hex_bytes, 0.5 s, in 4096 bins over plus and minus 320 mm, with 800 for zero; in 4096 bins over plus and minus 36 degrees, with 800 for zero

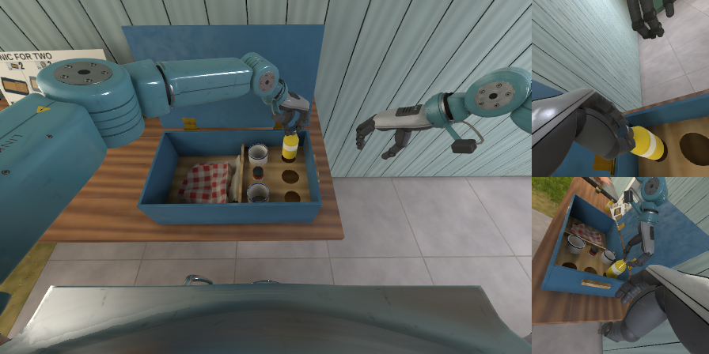R 271 393 335, -1 100 0, -82 -1 57, 46, tips 15 16 125, 21 77 125, 4 77 126. L 81 437 448, 0 100 0, -86 0 -52, 17, tips 16 -29 124, 21 -62 125, 4 -60 125. Base. Head 0 57. Camera 628, 0 84 54, 100 0 0

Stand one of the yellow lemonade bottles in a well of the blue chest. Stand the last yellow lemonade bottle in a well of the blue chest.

80080080080080080085F8008008008008008008008008007F67FD884800800800FC47F6801801800800800800800800800800800800800
